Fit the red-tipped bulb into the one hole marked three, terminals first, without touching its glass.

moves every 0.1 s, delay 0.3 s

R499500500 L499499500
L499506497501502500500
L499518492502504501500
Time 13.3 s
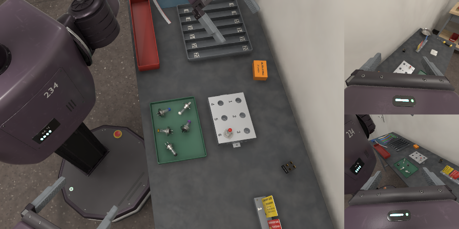C567 R459640264542545579589498455110e360644202 L538630356562551441429503429110e453641436

R498499501 L499531488503507502500
L499542486504509503460
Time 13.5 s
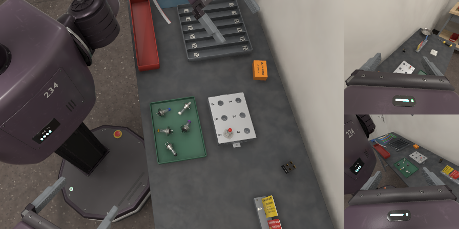C567 R459640264542545579589498455110e360644202 L538630355562552440429503430110e453641436

L499549486505510504460e501499500
L499551487505511504460
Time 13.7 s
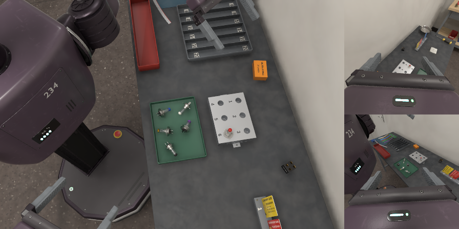C567 R459640264542545579589498455110e360644202 L538634354559553439427504432110e452641436

L499551488505511504460
L498551489505510504460
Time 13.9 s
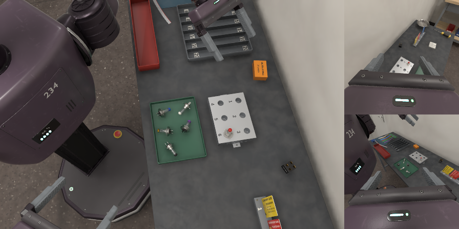C567 R459640264542545579589498455110e360643202 L538646350552557437421504439089e451641437

L499550489505510503460e519493500
L499550488505511503460
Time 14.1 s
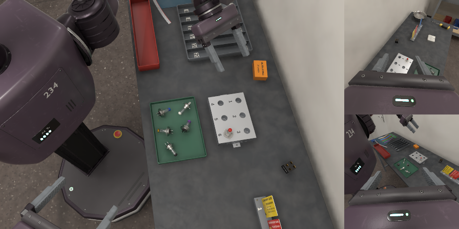C567 R459640264542545579589498454110e360643202 L538658347544561435416504446070e452640437

L499550488505511504471
L500550487506510504500
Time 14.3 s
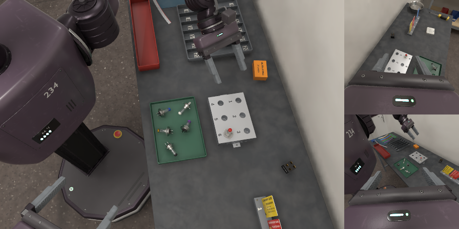C567 R459640264542545579589498455110e360643202 L538670344537565434412503453064e454638437

L500544487505508503500e534495493
L500536488503506502500e529499493
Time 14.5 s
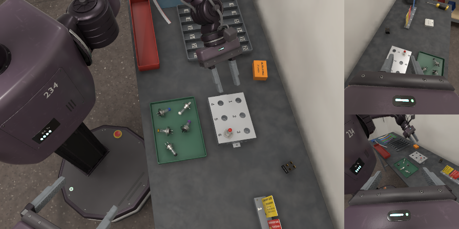C567 R459640264542545579589498454110e360643202 L538681341530569434408502461036e459636437

L500525489
L500517491501501500500
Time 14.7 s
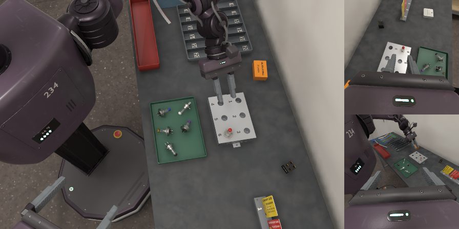C567 R459640264542545579589498454110e360643202 L539692338522572435405501468030e467634436

R498499500 L500509495
L500503498
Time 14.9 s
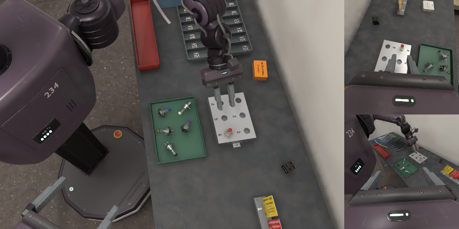C567 R459640264542545579589498454110e360643202 L539698336519573435404500472028e473633434

hold
hold
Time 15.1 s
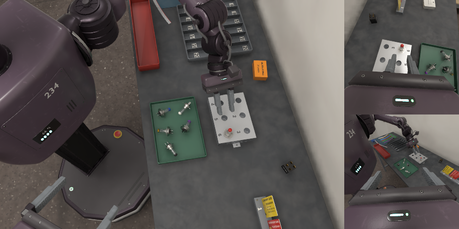C567 R459640264542545579589498455110e360644202 L539703333518574435404500473028e477633433

hold
hold
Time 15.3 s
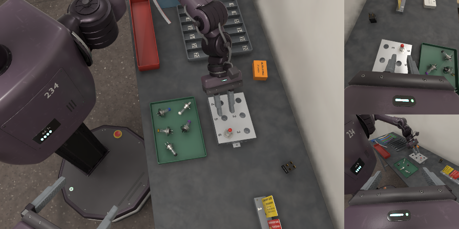C567 R459640264542545579589498455110e360644202 L539703333519574435404500472028e478633433

hold
L498498500
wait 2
L499500499
L501505493
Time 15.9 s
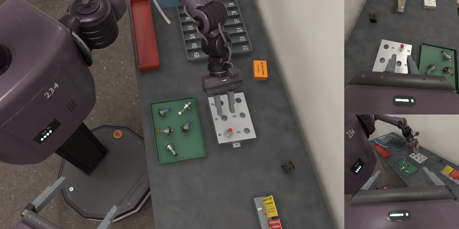C567 R459640264542545579589498455110e360644202 L539703333519574435404500472028e478633433

L503512486
L504517481
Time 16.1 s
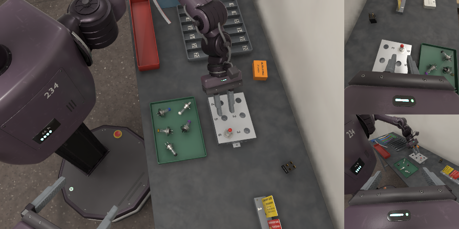C567 R459640264542545579589498455110e360644202 L539703333519574435404500472028e477633433

L505518479
L504516482
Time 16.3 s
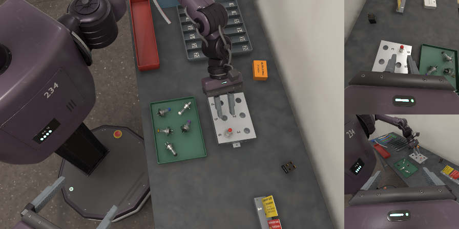C567 R459640264542545579589498455110e360644202 L540704332519574435404500472028e479633432

L503514487
L501510492
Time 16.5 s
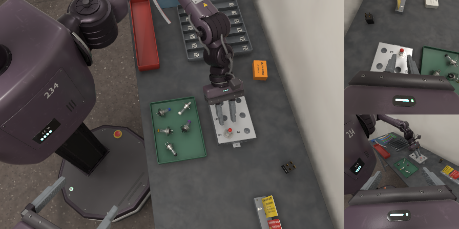C567 R459640264542545579589498454110e360644202 L541709326518574435404500473028e485633430

L500506495
L500503497
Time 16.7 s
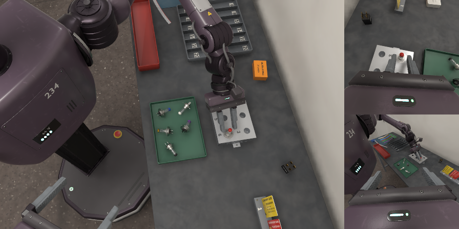C567 R459640264542545579589498455110e360644202 L542713322518574435404500473028e490633427

L500502498
hold
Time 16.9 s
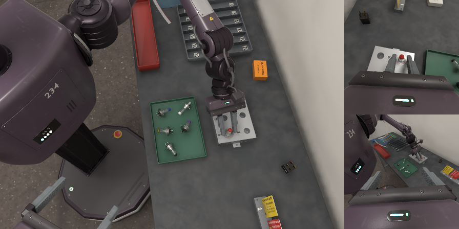C567 R459640264542545579589498455110e360644202 L543715321519574435404500473028e493633425

hold
L499499501500500500485
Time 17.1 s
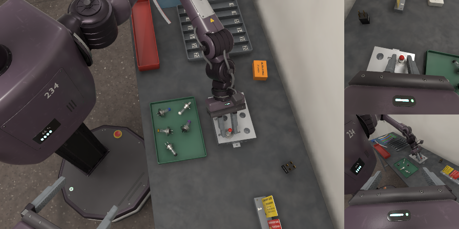C567 R459640264542545579589498455110e360643202 L543716320519574435404500472028e494633424

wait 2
L499499500
hold
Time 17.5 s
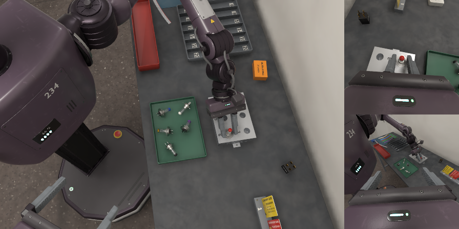C567 R459640264542545579589498455110e360644202 L543716320519574436404500472028e495633424

hold
hold
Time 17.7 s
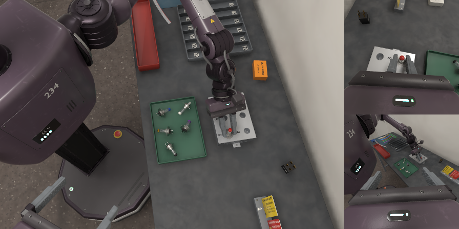C567 R459640264542545579589498455110e360644202 L543716320519574435404500472017e495633424

hold
L499496500
L499492500
L499487500
L501484501
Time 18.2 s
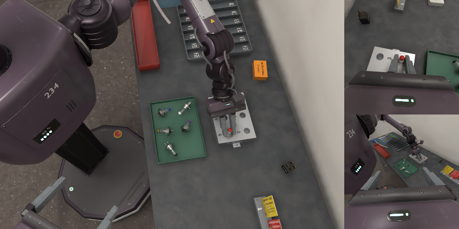C567 R459640264542545579589498455110e360644202 L543716320519574436404500472017e495633424

L509483502
L518484503
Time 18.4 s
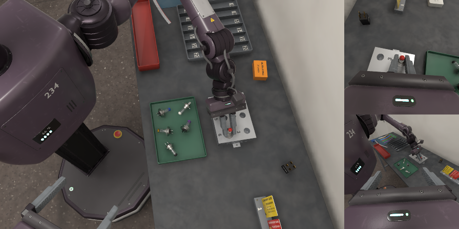C567 R459640264542545579589498455110e360644202 L543714320519574436404500472017e494633424

L524491504
L526498505
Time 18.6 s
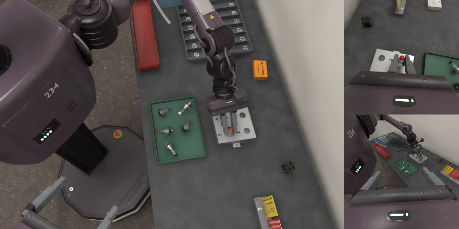C567 R459640264542545579589498455110e360644202 L543711320519574436404500472017e493633425

L522503504
L515506503
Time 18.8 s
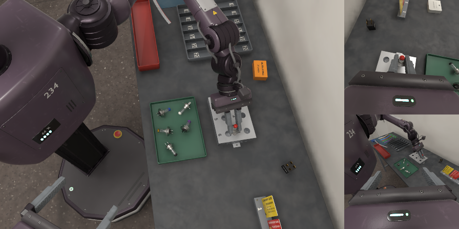C567 R459640264542545579589498455110e360644202 L547707321519574435404500472017e494632425

L507507502
L502506501
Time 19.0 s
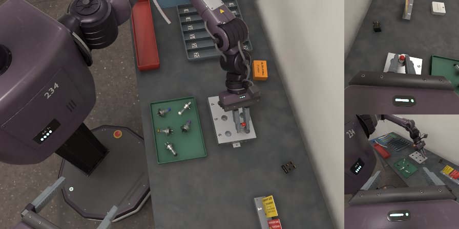C567 R459640264542545579589498455110e360644202 L554707322518574435404500473017e496632423

hold
hold
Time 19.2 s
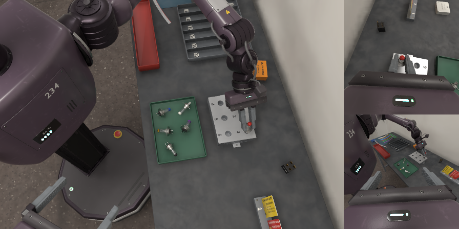C567 R459640264542545579589498455110e360644202 L557709322518574435404500473017e498632422

hold
L500504500
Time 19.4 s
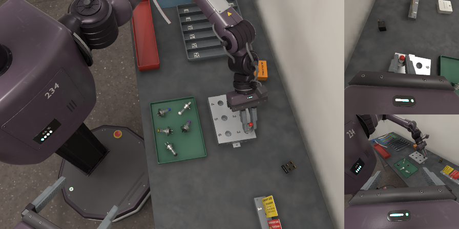C567 R459640264542545579589498455110e360643202 L558710323518574435404500473017e498632421

L500508501
L499508501
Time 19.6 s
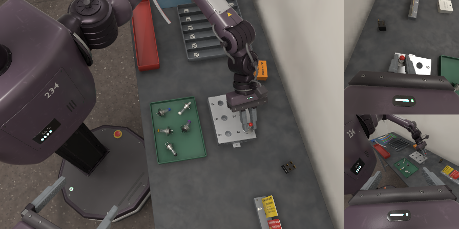C567 R459640264542545579589498455110e360643202 L558710323519574435404500473017e498633421

L499506500
L499504500
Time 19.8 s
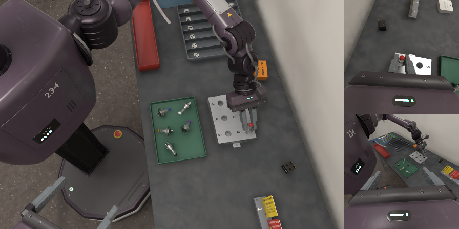C567 R459640264542545579589498455110e360643202 L558711323519574436404500472017e499633421

L499503500
L499502500
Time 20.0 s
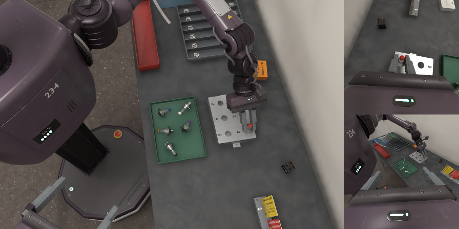C567 R459640264542545579589498455110e360644202 L558713323518574435404500473017e499633421

L499502500
L499502500
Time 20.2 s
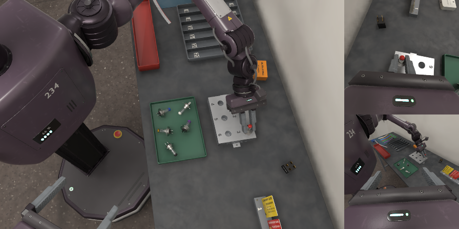C567 R459640264542545579589498455110e360644202 L559714323519574435404500472017e500633420

L499501500
hold
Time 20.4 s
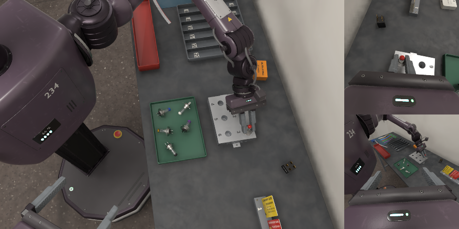C567 R459640264542545579589498455110e360644202 L558715323518574435404500473017e500633420

hold
L499500501500500500517
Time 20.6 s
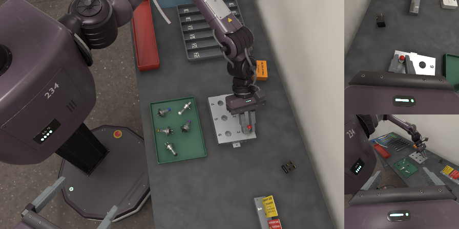C567 R459640264542545579589498455110e360644202 L558716323518574436404500472017e500633420

hold
hold
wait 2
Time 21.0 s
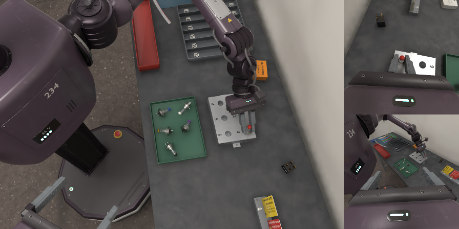C567 R459640264542545579589498455110e360643202 L558716323518574435404500473017e500633420

hold
L498497501
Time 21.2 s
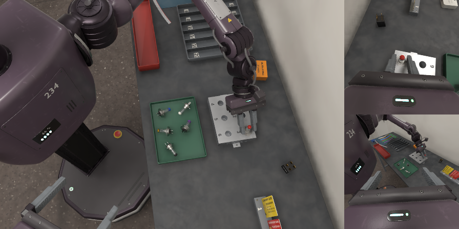C567 R459640264542545579589498455110e360644202 L558716323518574435404500473028e500633420

L498493503
L497486507
L495480512
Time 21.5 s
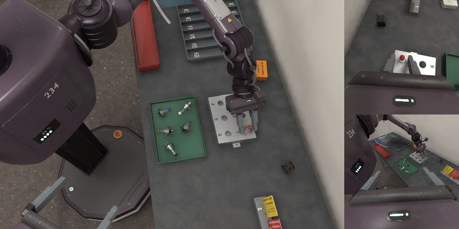C567 R459640264542545579589498455110e360644202 L558716323518574435404500472034e500633420

L494475517500500500536
L493471521e479503513
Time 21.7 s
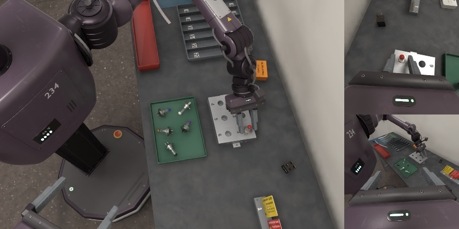C567 R459640264542545579589498455110e360644202 L558715323518574435404500472034e499633421

L492469523
L492469523
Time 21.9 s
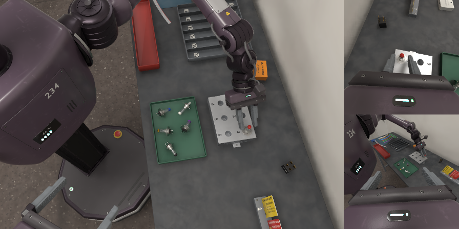C567 R459640264542545579589498455110e360644202 L558712325519574435404500472034e496632423

L493472521
L495478516
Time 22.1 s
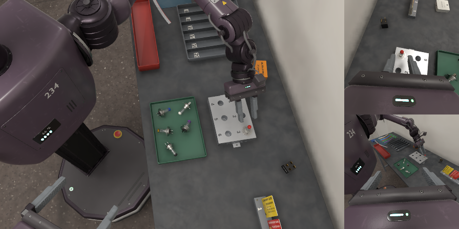C567 R459640264542545579589498455110e360643202 L556705331519574436404500472034e491633427

L496486510
L498493504
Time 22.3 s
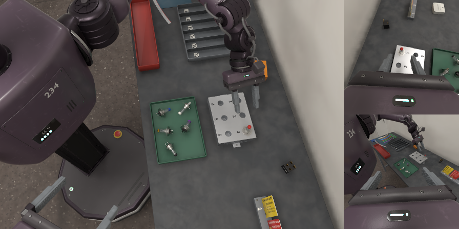C567 R459640264542545579589498455110e360643202 L555699335519574435404500472049e485633430

hold
hold
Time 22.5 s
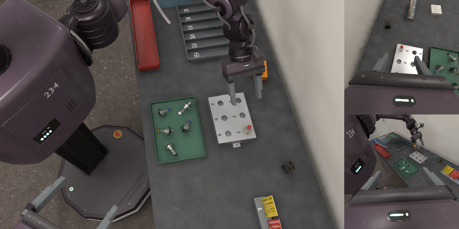C567 R459640264542545579589498455110e360644202 L553693340519574435404500472070e481634431

hold
hold
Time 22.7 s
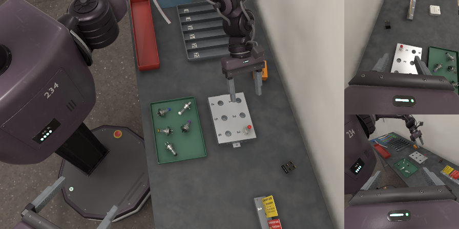C567 R459640264542545579589498455110e360644202 L553691341519574435404500472070e480634432

hold
hold
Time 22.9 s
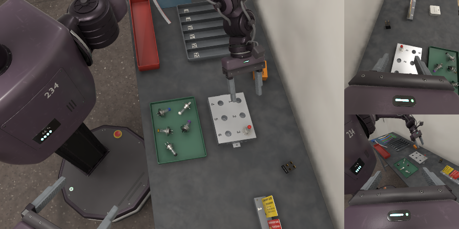C567 R459640264542545579589498455110e360644202 L553691341518574435404500472070e481634432

hold
hold
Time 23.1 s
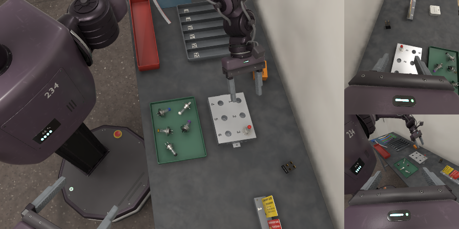C567 R459640264542545579589498455110e360644202 L553691341518574435404500472070e481634432

hold
hold
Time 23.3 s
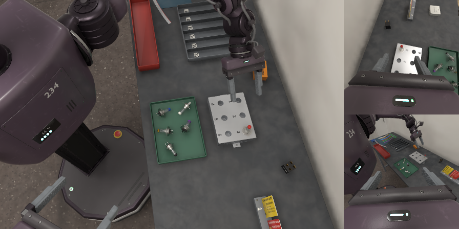C567 R459640264542545579589498455110e360644202 L553691341518574435404500472070e481634432

hold
hold
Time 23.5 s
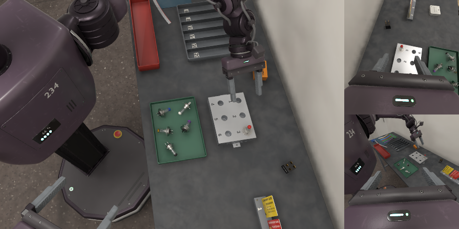C567 R459640264542545579589498455110e360644202 L553691341518574435404500472070e481634432

done
